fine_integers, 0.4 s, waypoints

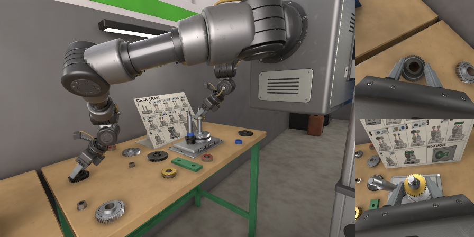R 531 -8 163, 67 22 -71, 31 -95 0, 55. L 606 581 30, 46 54 -71, 76 -64 0, 51. Base. Camera -150 630 358, 79 -57 -22, -60 -80 -6
53122,-779,16326,-27618,-4407,-11457,5495,60611,58058,3028,-23910,-11127,-9913,5116,0,0,0

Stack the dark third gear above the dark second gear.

53025,-785,9840,-27598,-4416,-11478,4523,60613,58030,2725,-23915,-11130,-9915,5115,12,7,2
